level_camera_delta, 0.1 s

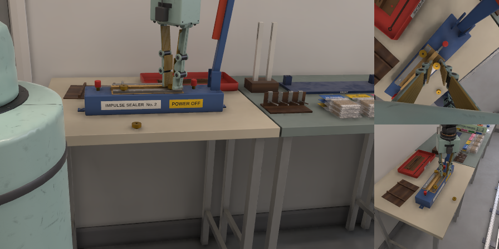R -30 310 1168, -1 100 0, 73 0 -68, 29. Base. Camera 408, 2 36 93, 100 -4 0

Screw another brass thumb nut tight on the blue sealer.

R500500500500501500507 B500500500
